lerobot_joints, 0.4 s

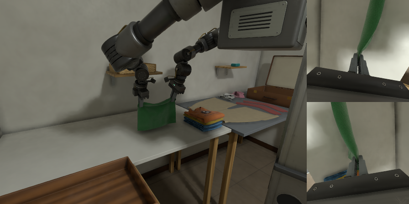R joints 72 21 -107 96 -61 -38 86, 526 -142 949, 35 0 -94, 90 -27 34, 7. L joints 57 16 -74 74 -62 -36 21, 592 73 949, 29 -20 -94, -90 28 -34, 5. Torso joints 945. Base. Camera -75 661 1234, 66 -69 -29, -72 -69 0
{"right_j1.pos": 72.1, "right_j2.pos": 20.5, "right_j3.pos": -107.3, "right_j4.pos": 95.6, "right_j5.pos": -60.6, "right_j6.pos": -38.4, "right_j7.pos": 86.2, "right_grip.pos": 7, "left_j1.pos": 57.0, "left_j2.pos": 15.9, "left_j3.pos": -74.1, "left_j4.pos": 74.0, "left_j5.pos": -61.7, "left_j6.pos": -35.9, "left_j7.pos": 20.8, "left_grip.pos": 4, "t1.pos": 944.5, "forward.pos": 0.0, "left.pos": 0.0, "turn_left.pos": 0.0}

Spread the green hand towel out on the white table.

{"right_j1.pos": 72.1, "right_j2.pos": 20.5, "right_j3.pos": -107.3, "right_j4.pos": 95.8, "right_j5.pos": -60.7, "right_j6.pos": -38.8, "right_j7.pos": 86.4, "right_grip.pos": 5, "left_j1.pos": 56.9, "left_j2.pos": 16.1, "left_j3.pos": -74.2, "left_j4.pos": 74.5, "left_j5.pos": -61.4, "left_j6.pos": -36.2, "left_j7.pos": 20.8, "left_grip.pos": 2, "t1.pos": 944.4, "forward.pos": 0.0, "left.pos": 0.0, "turn_left.pos": 0.0}
